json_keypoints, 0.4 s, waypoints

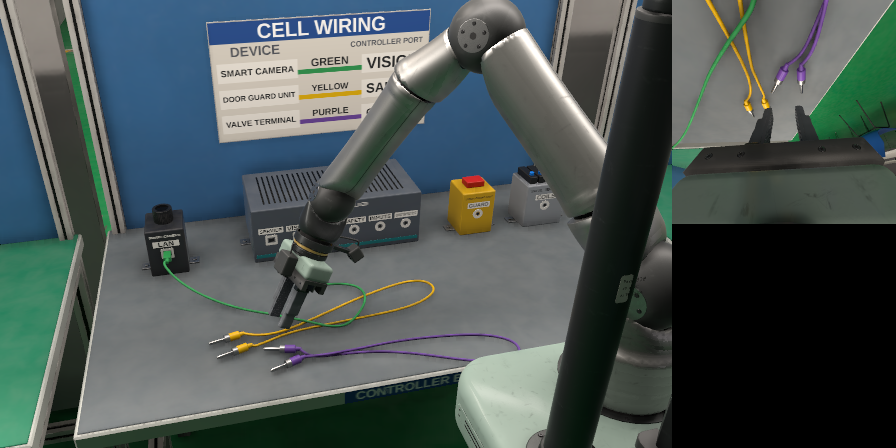R 357 431 883, -18 46 -87, -96 -27 5, 32. Base. Camera -516 529 1558, 85 -19 -49, -23 -97 -1
{"arm": {"points": [378.6, 375.4, 987.6, 382.0, 438.1, 882.1, 332.3, 424.1, 884.9]}, "base": [0.0, 0.0, 0.000]}

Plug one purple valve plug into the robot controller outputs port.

{"arm": {"points": [339.1, 361.7, 968.8, 346.5, 418.5, 860.2, 297.8, 400.9, 860.0]}, "base": [0.0, 0.1, 0.000]}
